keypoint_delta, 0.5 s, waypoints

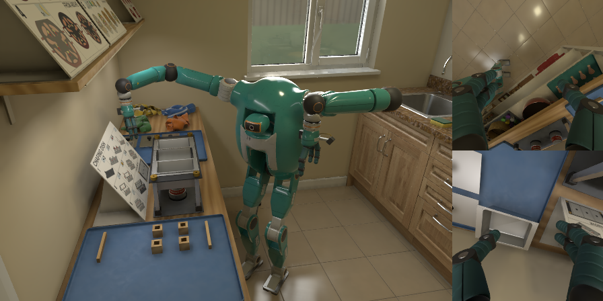R -479 608 1480, 1 100 0, 49 -1 -87, 92, tips 0 -55 146, 12 54 146, -12 54 147. L 293 571 1052, 0 100 -1, -57 -1 -82, 100, tips 0 59 145, 12 -58 147, -12 -58 147. Base. Camera 775, -1 43 90, 100 1 0

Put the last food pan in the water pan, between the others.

R431565542537501512460501486t500500500i500501500m500500500 L500500500498500496503500504t500500500i500500500m500500500 B500500500
